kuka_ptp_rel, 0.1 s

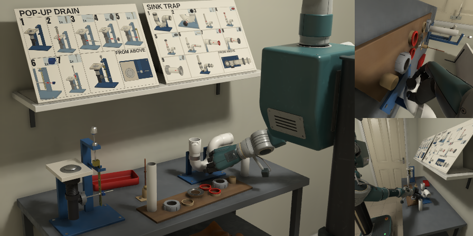R joints 34 54 -71 89 7 -2 -23, 579 -184 51, 84 -9 -53, 5 99 -10, 23, tips 14 21 124, 15 72 126, 7 45 63, -10 42 57, -22 41 51. Torso joints 770. Base. Camera -656 998 757, 74 -61 -29, -64 -77 0

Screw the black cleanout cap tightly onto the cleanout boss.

PTP_REL {A1 8.24, A2 0.43, A3 -9.20, A4 0.72, A5 4.60, A6 -1.04, A7 2.00}
GRIP(21.4)
